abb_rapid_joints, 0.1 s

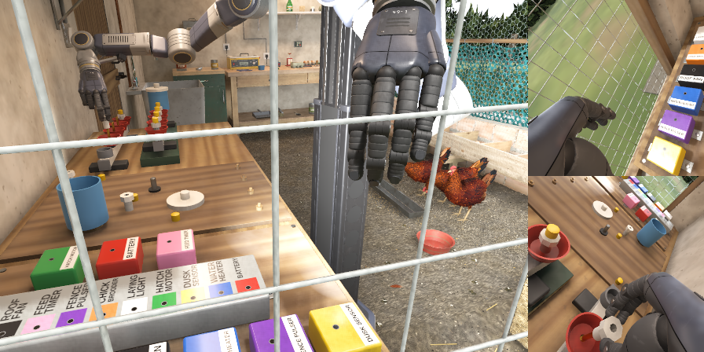R joints 51 67 -59 41 88 -99 -101, 521 -390 1002, 0 0 -100, 5 100 0, 23, tips 15 28 124, 24 66 125, 6 66 125, -10 43 56, -22 42 51. L joints 100 45 -48 109 38 -96 10, 322 551 1110, 0 0 -100, -77 -64 0, 96, tips 15 12 123, 21 -106 124, 4 -106 125, -13 -107 122, -28 -104 102. Torso joints 705. Base. Camera 578 801 1221, -43 -82 -38, -88 47 -2
T_ROB_R: MoveAbsJ [51.2,66.5,-59.4,41.0,88.2,-98.6,-101.4], vmax, fine, tool0;
T_ROB_R: g_MoveTo 22.9;
T_ROB_R: Set_thumb [15.2,28.2,123.7];
T_ROB_R: Set_index [24.1,65.8,125.2];
T_ROB_R: Set_middle [6.0,66.3,125.1];
T_ROB_R: Set_ring [-10.0,43.1,55.9];
T_ROB_R: Set_little [-21.9,41.9,50.5];
T_ROB_L: MoveAbsJ [100.3,45.1,-48.2,109.4,38.1,-96.5,9.5], vmax, fine, tool0;
T_ROB_L: g_MoveTo 96.0;
T_ROB_L: Set_thumb [15.0,12.0,123.1];
T_ROB_L: Set_index [21.1,-105.7,124.2];
T_ROB_L: Set_middle [4.0,-106.2,125.3];
T_ROB_L: Set_ring [-12.5,-106.9,121.5];
T_ROB_L: Set_little [-28.1,-104.4,102.2];
Set_torso [704.7];
Set_base [0.0,0.0,0.0];

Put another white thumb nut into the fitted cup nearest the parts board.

T_ROB_R: MoveAbsJ [51.1,65.8,-59.5,40.6,87.8,-98.1,-102.0], vmax, fine, tool0;
T_ROB_R: g_MoveTo 7.4;
T_ROB_R: Set_thumb [16.0,35.6,121.8];
T_ROB_R: Set_index [23.5,61.8,124.1];
T_ROB_R: Set_middle [6.0,63.1,123.9];
T_ROB_R: Set_ring [-10.2,43.3,55.8];
T_ROB_R: Set_little [-21.6,41.9,50.5];
